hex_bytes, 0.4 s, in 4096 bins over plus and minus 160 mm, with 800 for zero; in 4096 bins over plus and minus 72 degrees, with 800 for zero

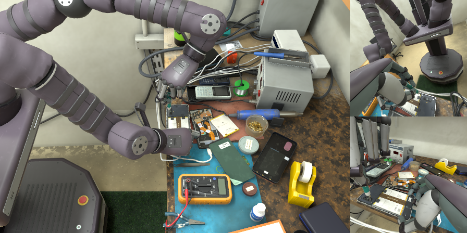R 13 753 522, 4 86 50, 100 -7 4, 38, tips 15 5 134, 16 81 134, 7 35 80, -9 32 70, -22 32 62. L -12 668 620, -11 99 0, 72 7 69, 3, tips 15 -33 139, 24 -49 140, 7 -54 141, -9 -29 61, -22 -33 54. Camera 1549, 1 78 63, 100 -1 0

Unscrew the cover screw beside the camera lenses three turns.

7FF800800800800800CD680F8088027F37F98088008008008008008008008008008117FE80983A7CD4F4FFF800800800800800800800800800800800800800800800
